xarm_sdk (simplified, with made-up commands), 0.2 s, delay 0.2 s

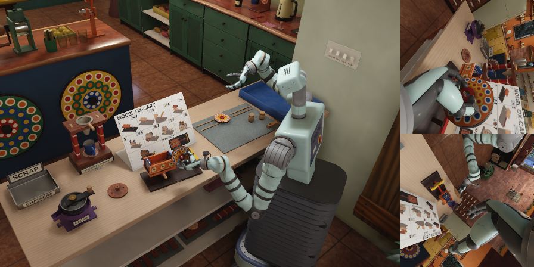R 450 -50 1221, 88 31 -36, -41 88 -26, 72, tips 12 -3 104, 18 81 105, 4 81 106. L 500 336 985, 93 -34 14, -34 -66 66, 13, tips 14 -22 91, 15 -58 92, 5 -38 52. Base. Camera -151 1446 2088, 36 -72 -60, -88 -47 4
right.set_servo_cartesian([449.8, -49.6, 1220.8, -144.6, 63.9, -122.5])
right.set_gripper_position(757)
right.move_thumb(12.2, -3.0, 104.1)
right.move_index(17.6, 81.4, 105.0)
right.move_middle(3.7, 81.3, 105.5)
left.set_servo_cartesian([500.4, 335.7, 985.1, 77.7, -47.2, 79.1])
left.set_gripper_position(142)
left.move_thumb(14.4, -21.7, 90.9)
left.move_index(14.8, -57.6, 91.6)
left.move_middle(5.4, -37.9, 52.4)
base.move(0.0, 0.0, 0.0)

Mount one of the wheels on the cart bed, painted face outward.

right.set_servo_cartesian([450.2, -49.3, 1221.2, -144.5, 63.8, -122.4])
right.set_gripper_position(761)
right.move_thumb(12.3, -2.9, 104.1)
right.move_index(17.6, 81.1, 105.0)
right.move_middle(3.8, 80.9, 105.5)
left.set_servo_cartesian([523.0, 405.4, 924.7, 78.7, -34.3, 87.1])
left.set_gripper_position(0)
left.move_thumb(15.3, -34.0, 85.6)
left.move_index(16.3, -46.2, 86.4)
left.move_middle(5.4, -37.9, 52.3)
